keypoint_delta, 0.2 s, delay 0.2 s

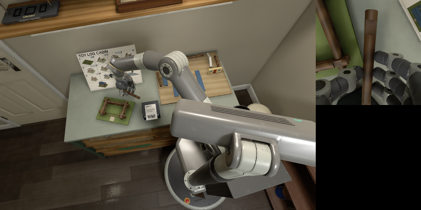R -288 1017 624, 0 100 -1, 50 0 87, 14, tips 0 -20 175, 30 17 178, 0 17 178, -30 17 178. Base. Camera 1137, -7 89 45, 100 7 0

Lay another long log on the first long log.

R409504456512500510488500492t500507497i500495499m500495499r500496498 B500500500
